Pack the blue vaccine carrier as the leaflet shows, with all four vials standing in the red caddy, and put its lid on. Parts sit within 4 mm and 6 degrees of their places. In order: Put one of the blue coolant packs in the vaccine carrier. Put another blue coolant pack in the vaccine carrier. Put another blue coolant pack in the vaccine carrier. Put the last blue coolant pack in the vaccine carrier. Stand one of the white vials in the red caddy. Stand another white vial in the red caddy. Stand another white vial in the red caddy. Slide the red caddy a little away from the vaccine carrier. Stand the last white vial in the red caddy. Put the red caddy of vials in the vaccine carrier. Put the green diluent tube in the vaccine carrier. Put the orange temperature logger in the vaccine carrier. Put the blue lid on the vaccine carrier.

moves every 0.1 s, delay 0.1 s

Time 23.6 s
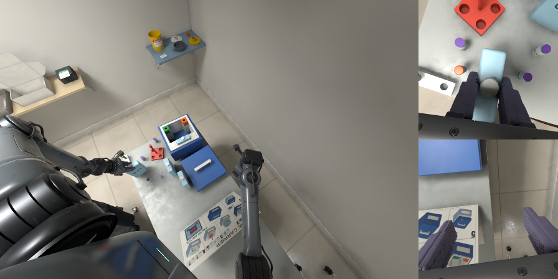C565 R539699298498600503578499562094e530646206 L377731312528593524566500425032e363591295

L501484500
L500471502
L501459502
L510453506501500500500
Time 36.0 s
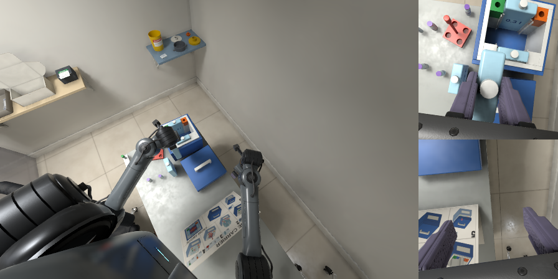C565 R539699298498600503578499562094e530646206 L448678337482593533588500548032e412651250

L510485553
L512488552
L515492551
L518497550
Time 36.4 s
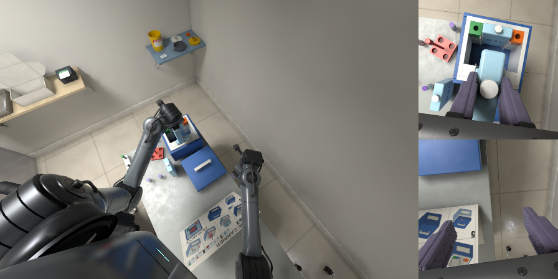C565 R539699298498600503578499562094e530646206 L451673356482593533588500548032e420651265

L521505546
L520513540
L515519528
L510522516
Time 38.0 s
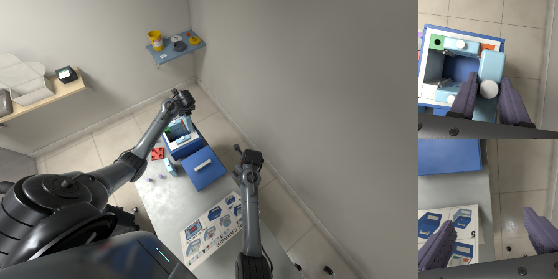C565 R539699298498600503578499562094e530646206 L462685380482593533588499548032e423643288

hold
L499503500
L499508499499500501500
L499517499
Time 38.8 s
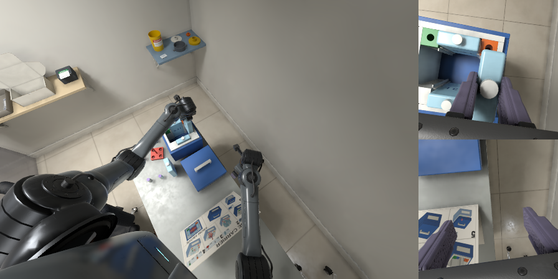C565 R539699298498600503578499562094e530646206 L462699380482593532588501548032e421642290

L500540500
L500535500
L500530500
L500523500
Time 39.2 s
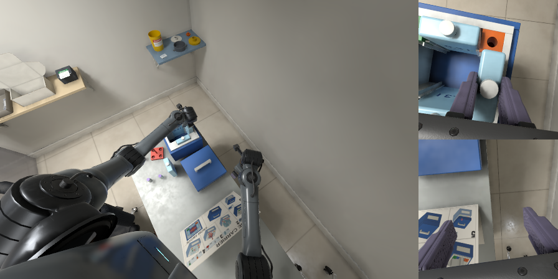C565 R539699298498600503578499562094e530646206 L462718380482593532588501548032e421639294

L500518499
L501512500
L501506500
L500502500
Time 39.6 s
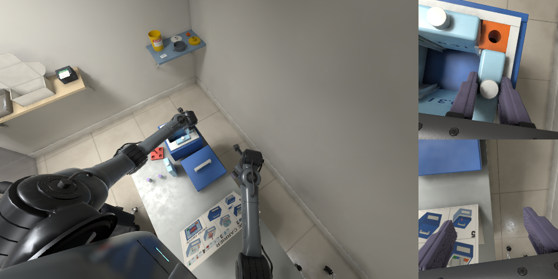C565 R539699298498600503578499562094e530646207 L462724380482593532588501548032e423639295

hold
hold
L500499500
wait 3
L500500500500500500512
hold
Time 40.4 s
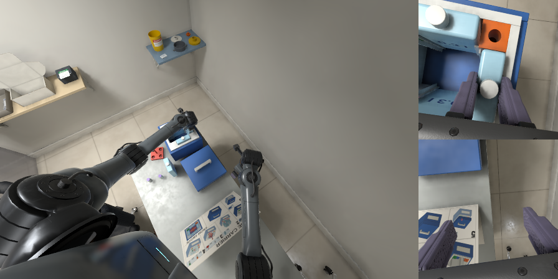C565 R539699298498600503578499562094e530646206 L462724380482593532588501548032e423639295

hold
hold
L500498500
L501493499
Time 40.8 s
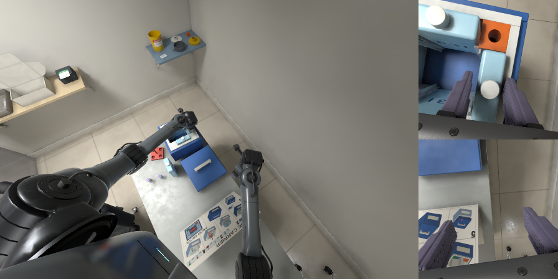C565 R539699298498600503578499562094e530646206 L462724380482593532588501548044e423639295

L501484497
L501473492
L500466485
L495467474
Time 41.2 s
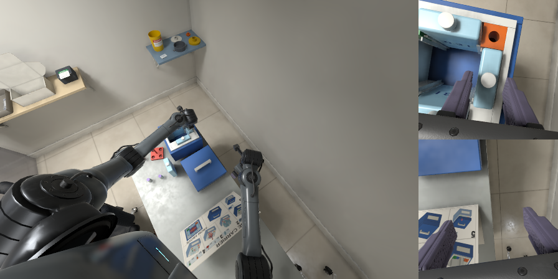C565 R539699298498600503578499562094e530646206 L462713376482593532588500548044e418641291

L490473463
L485482455
L482491451500501500500
L480498450
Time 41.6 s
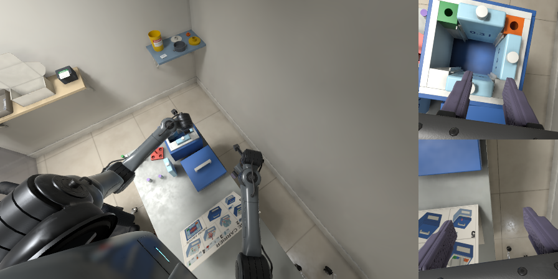C565 R539699298498600503578500562094e530646207 L458704361482593532588500548044e411645279

L480503450
L480507451500501500500
L480510452500501500514
L479512452
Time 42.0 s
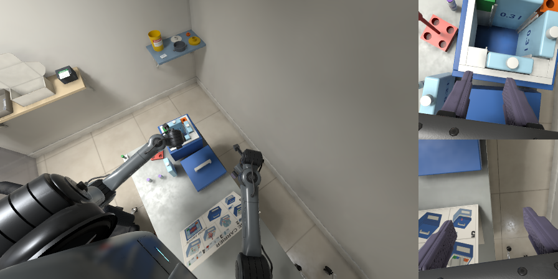C565 R539699298498600503578500562094e530646207 L449706339483593533589500546044e396644262

L480514454500500500500e457475488
L480516456e459471499
L481517460e465471508
L485516468500501500500e475476513
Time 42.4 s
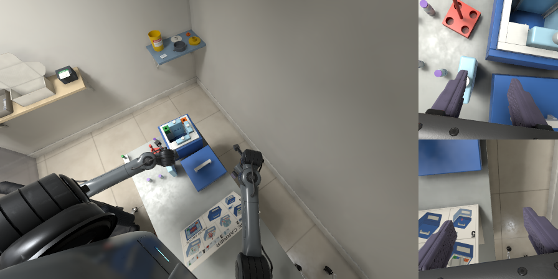C565 R539699298498600503578500562094e530646207 L440712319483593533589500546058e378634257

L489514477
L493511486
L497508494
L500504498
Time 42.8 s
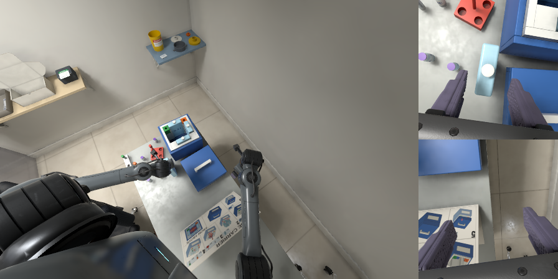C565 R539699298498600503578499562094e530646206 L435718310483593534589500545058e370625263

hold
hold
hold
L498504503
L497508506
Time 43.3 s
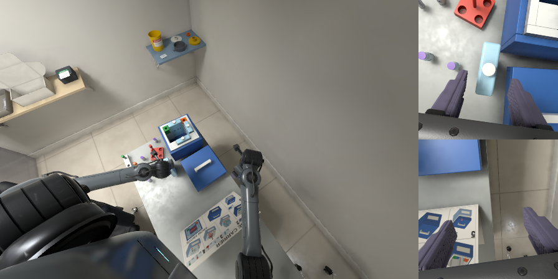C565 R539699298498600503578499562094e530646206 L435719310483593534589500545058e370625263

L496511509
L495513510500499500500
L495513507
L498511504
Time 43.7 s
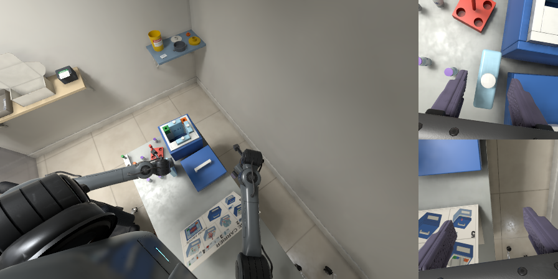C565 R539699298498600503578499562094e530646206 L433724314483593533589500546058e371627264

L499513502
L500515501
L500512500
L500508499500500500460
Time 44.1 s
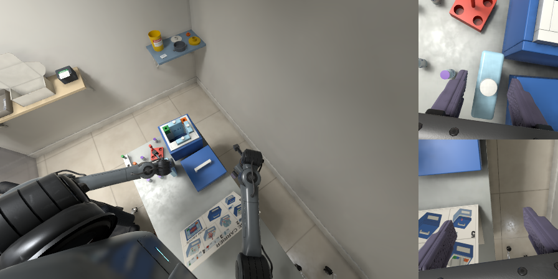C565 R539699298498600503578499562094e530646206 L433730315483593533589500546058e373628265

L500504500500500500460
L500502501500500500460
hold
L500500500500500500460
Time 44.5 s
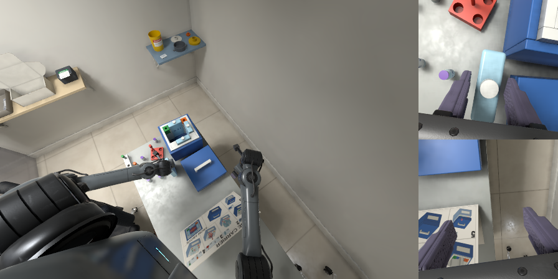C565 R539699298498600503578499562094e530646206 L433731315483593533589500546041e374629266

L500499500500500500467
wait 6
L500499500
hold
hold
L500493500500501500500
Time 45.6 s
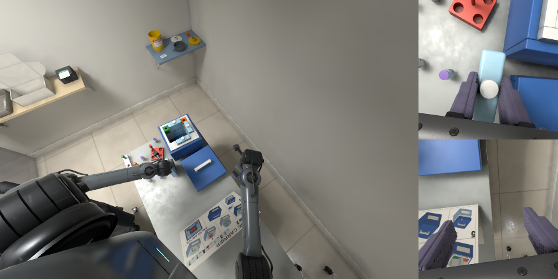C565 R539699298498600503578499562094e530646206 L433731315483593533589500546032e374629266

L500485500
L497474502
L495465505
L490459511e492497473
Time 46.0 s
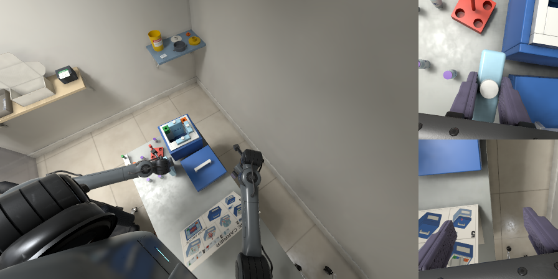C565 R539699298498600503578499562094e530646206 L432723315483593533589500545032e371627264

L485458518
L482459524
L482459530501499500500
L484461534501498500500
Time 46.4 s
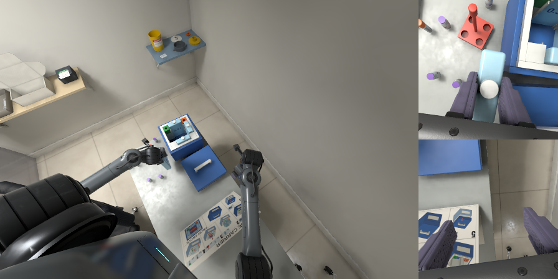C565 R539699298498600503578500562094e530646207 L426705323483593533589500545032e372629249

L487463536
L492465539
L498468541501499500500e577528524
L505470543
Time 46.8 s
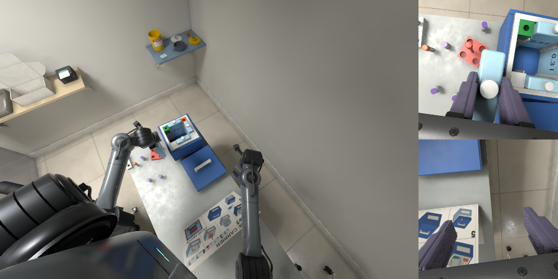C565 R539699298498600503578499562094e530646207 L421690339483593533588500547032e404648241

L511473543500499500500
L517479541
L520486538
L517497528
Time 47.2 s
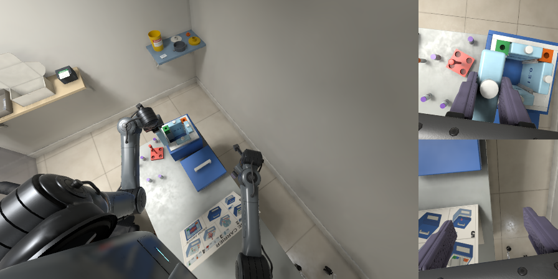C565 R539699298498600503578499562094e530646206 L426681356482593532588500548032e424652258

L514505518501500500500
L508509508
L503508503
L501505501
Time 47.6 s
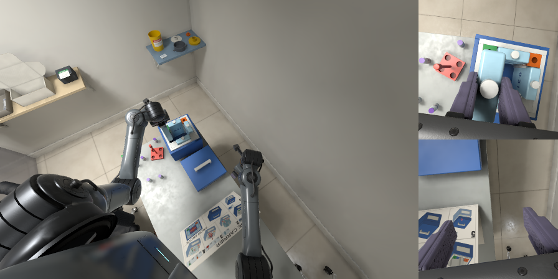C565 R539699298498600503578499562094e530646206 L431683363482593533588500548032e419650267

hold
hold
hold
L501503500
L501508501
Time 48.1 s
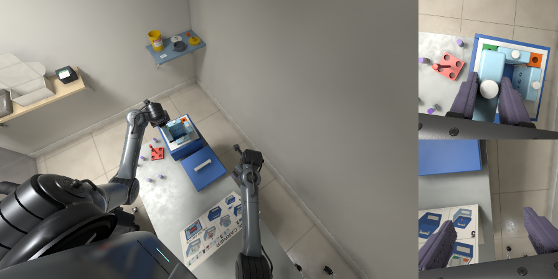C565 R539699298498600503578499562094e530646206 L431685363482593533588500548032e417650267

L500516501
L500525500
L500535500
L500542500
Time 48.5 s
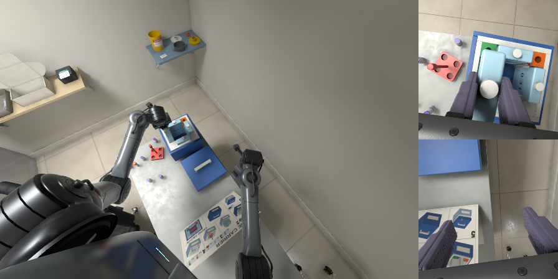C565 R539699298498600503578499562094e530646206 L431692363482593533588500548032e407647269

L500543500
L499541499
L500536499
L500530500e499497507
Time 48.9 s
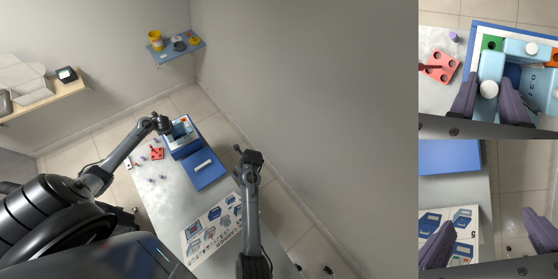C565 R539699298498600503578499562094e530646206 L431711363482593533588500548032e393639275

L501523501
L500518500
L500511500
L500506500
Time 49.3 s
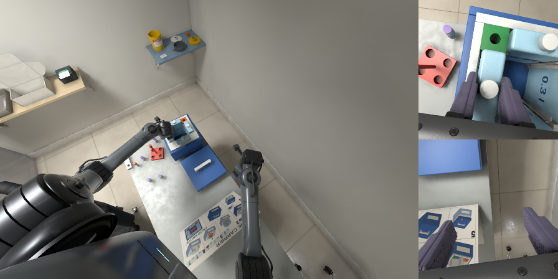C565 R539699298498600503578499562094e530646206 L431722363482593533588500548032e393638278

L501502500
hold
hold
hold
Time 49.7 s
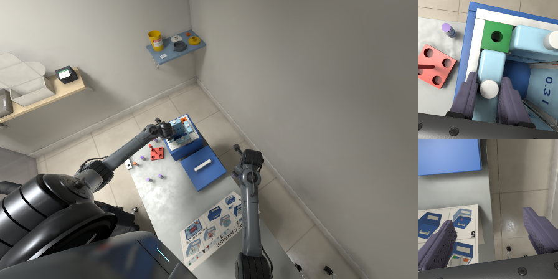C565 R539699298498600503578499562094e530646206 L431724363482593533588500548032e393638278

R505500499 L500500501500499500512
R513500497 L500499500
R524500494 L501493499
R533500492 L501486497
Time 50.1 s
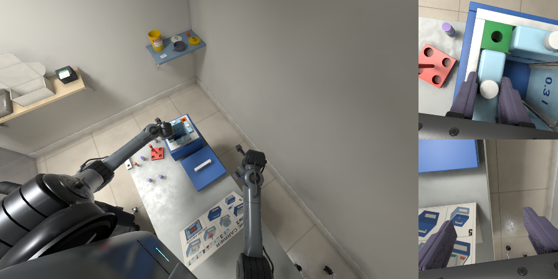C565 R543699297498600503578499562094e531647206 L431724363482593532587500549032e394638278

R542500490 L501478493
R548500488 L500475485
R545500488 L497480472
R539500490 L492488459500501501500
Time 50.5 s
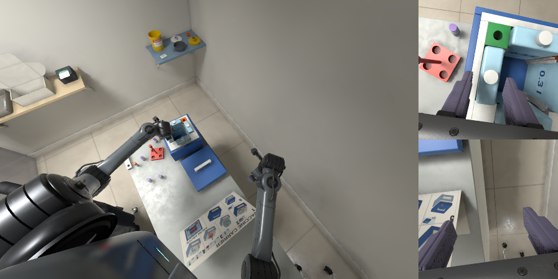C565 R562699292498600503578500562094e535647204 L431714358482593533587500549044e391639274

R531500492 L489498450501502501500e469489466
R524500494 L488505448501503501500
R516500496 L488511448501503500500
R509500498 L487514449502503500504
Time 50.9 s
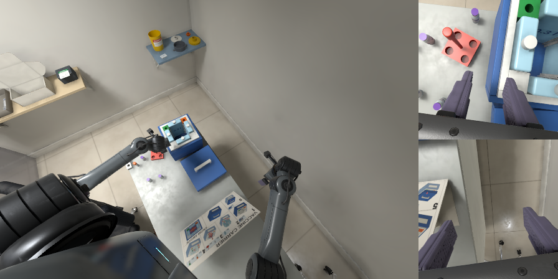C565 R575699289498600503578500562094e539646205 L427714337482592535589500546044e379634261

R504500499 L487516449502503501500
L488518450501503501500e477469514
L488520452501502500500e486478513
L487521454501502500500e493487511
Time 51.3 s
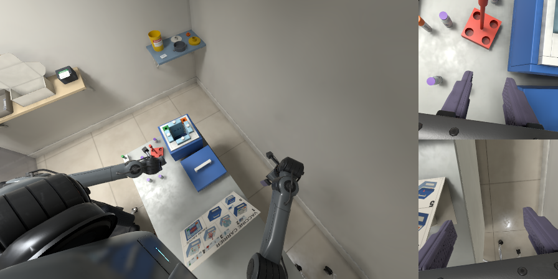C565 R576699288498600503578499562094e540646204 L421721315483591538591500542048e364619264

L488519462e499497505
L491517471
L495514482
L498510491
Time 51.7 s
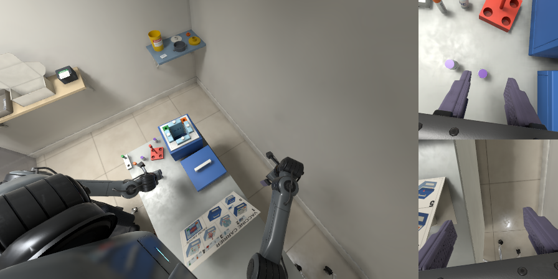C565 R576699288498600503578499562094e540646204 L416729299483591539591500540048e363616266

L499506498
hold
L500500500
hold
hold
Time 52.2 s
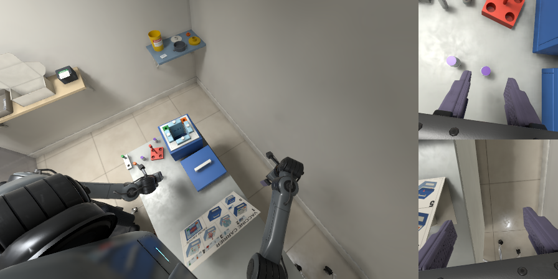C565 R576699288498600503578499562094e540646204 L416731298483591539591499541048e364618265

hold
hold
L500501500
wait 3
R500502500 L500502500
R500508500e500508500 L500508500e500509500
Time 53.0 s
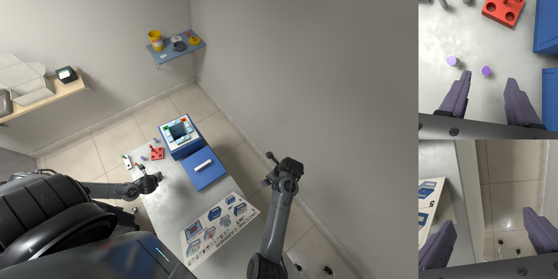C565 R576699288498600503578499562094e540646204 L416732298483591539591499541048e364618265

R500516500e500517500 L500517499e500517500
R500523500e500521500 L500523499e501523500
R500525500e500521500 L500524500e502523499
R500523500e500521500 L500523501e501523499
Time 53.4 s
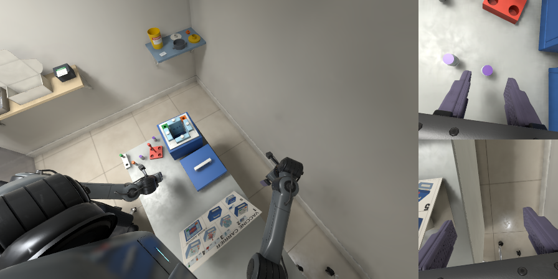C564 R577702291498600503578499563094e540647207 L416735300483591539591500541048e364619267

R500521500e500521500 L500521501e500522500
R500519500e500521500 L500519500e499520501
R500514500e500520500 L500513500e497516502
hold
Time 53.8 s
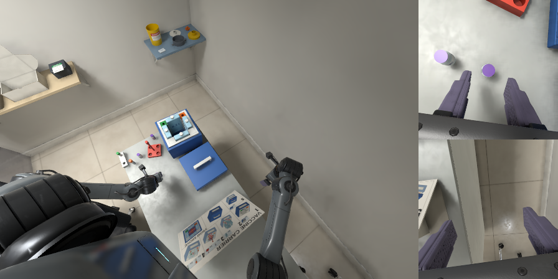C565 R579697290498600503578499563094e543643206 L419730299483591539591500541048e367615266

hold
hold
hold
hold
L498504503
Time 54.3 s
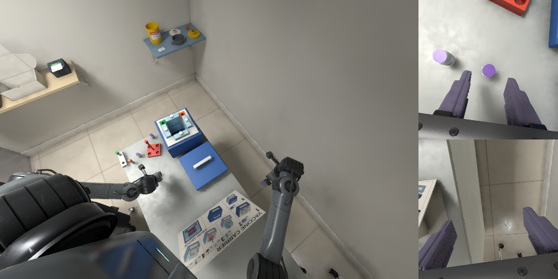C565 R575697289498600503578499563094e539645205 L415730297483591539591499541048e363616264

L497508506
L496512509
L496514511
L496512510500501500500
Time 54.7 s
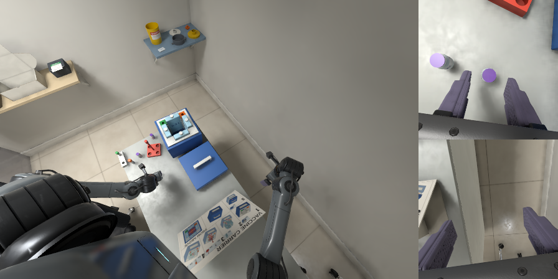C565 R575698289498600503578499563094e539645205 L414733300483591539591500541048e364618264

L497510506
L499513502
L501516500
L501512499
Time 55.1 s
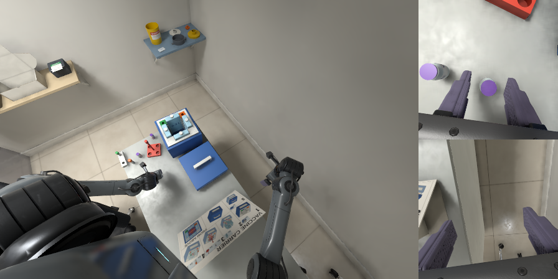C565 R575698289498600503578499563094e539645205 L413740303483591539592500540048e367622263

L500507499
hold
L500501500
L500500500500500500471
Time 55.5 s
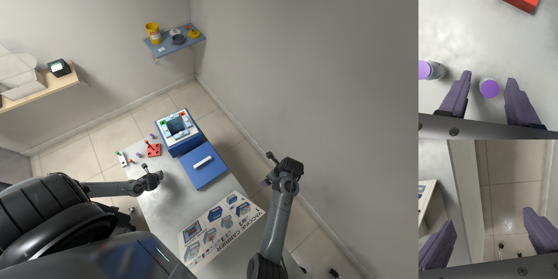C565 R575698289498600503578499563094e539645205 L413743302483591539592500540048e368623263

hold
L500501501
hold
hold
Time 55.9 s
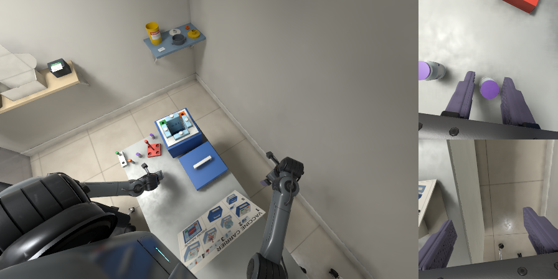C565 R575698289498600503578499563094e539645205 L413743303483591539592500540024e368623263

hold
hold
L500500500500500500494
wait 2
L500493499
L499485500500499501500
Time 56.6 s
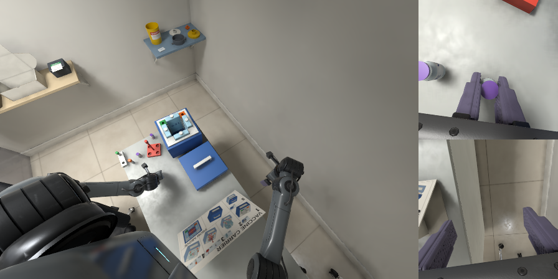C565 R575698289498600503578499563094e539645205 L413743303483591539592500540023e368623263

L499476503
L499471507
L496472520
L494477535
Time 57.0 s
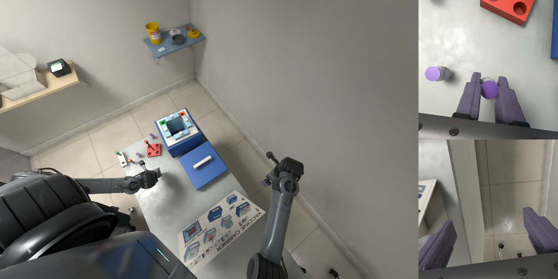C565 R575698289498600503578500563094e539645205 L412730307482591539591501541023e362615266

L493484547
L492492552e503502504
L492500553e509510505
L492507549
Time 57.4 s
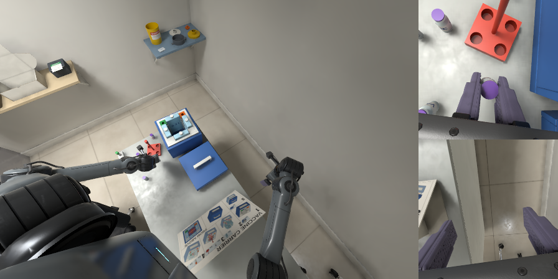C565 R575698289498600503578499563094e539645205 L409726326482591539591500541023e362614268

L494514538
L496518526
L498517512
L500512504
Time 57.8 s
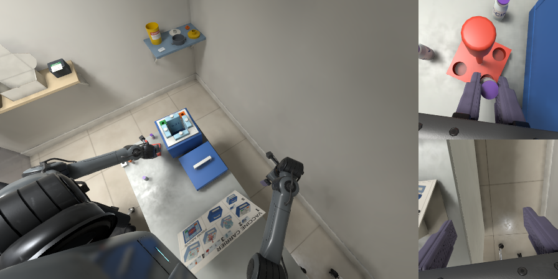C565 R575698289498600503578499563094e539645205 L406733340482591538591500541023e369621272

L500507500
hold
hold
hold
L500501499
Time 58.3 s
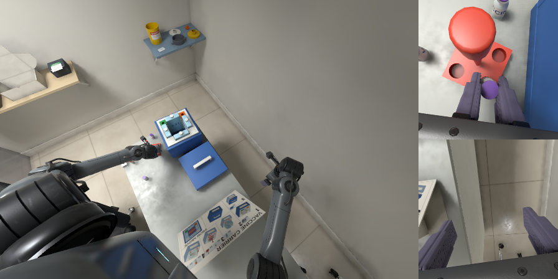C565 R575698289498600503578499563094e539645205 L406735341482591538591500541023e371623273

L500503500501499499500
L500505500
L500506500
L500506500
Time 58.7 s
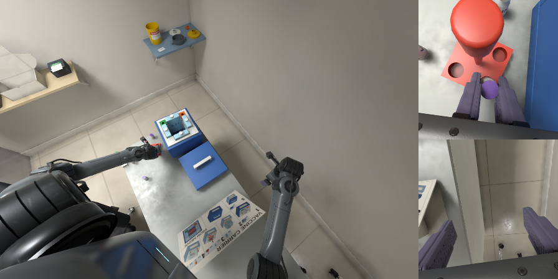C565 R575698289498600503578499563094e539645205 L406737341483590539591499542023e371623273

L500505500
L500505500
L500506500
L500506500
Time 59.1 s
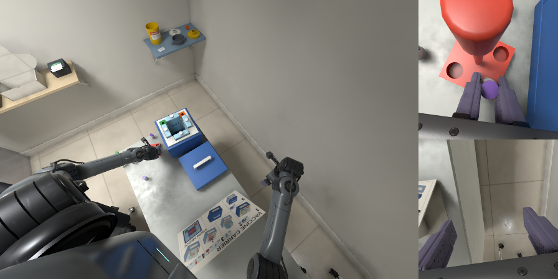C565 R575698289498600503578499563094e539645205 L406739341483590539591499542023e373625273

L500505500
L500505500
L500504500
hold
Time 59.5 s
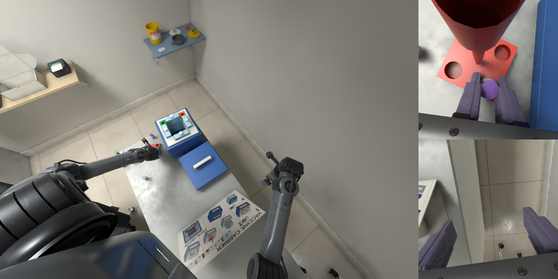C565 R575698289498600503578499563094e539645205 L406742341483590539591499542023e374626273

hold
L500499500500500500510
L500499500500500500509
hold
hold
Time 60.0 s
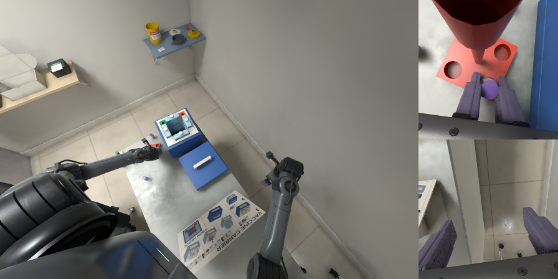C565 R575698289498600503578499563094e539645205 L406742341483590539591499542024e374626273

hold
L500497499
L501491498
L501482495
